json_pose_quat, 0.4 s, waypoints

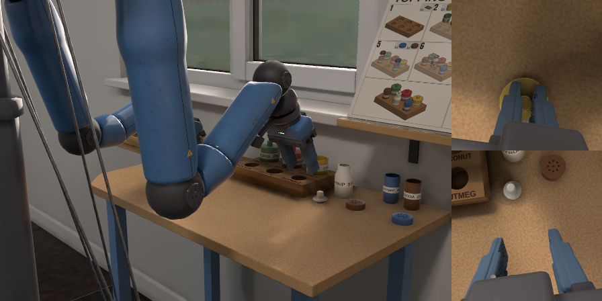R 496 -178 120, 47 1 -88, 2 -100 0, 48. L 602 292 30, 47 0 -88, 0 -100 0, 14. Base. Camera -406 -889 447, 66 70 -25, 73 -69 -1
{"right": {"position": [0.496, -0.178, 0.120], "rotation": [0.001, -0.971, -0.011, -0.240], "gripper": 0.048}, "left": {"position": [0.602, 0.292, 0.030], "rotation": [0.000, -0.970, -0.002, -0.245], "gripper": 0.014}, "base": [0.000, 0.000, 0.000]}

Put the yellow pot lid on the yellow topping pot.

{"left": {"position": [0.604, 0.286, 0.063], "gripper": 0.000}}
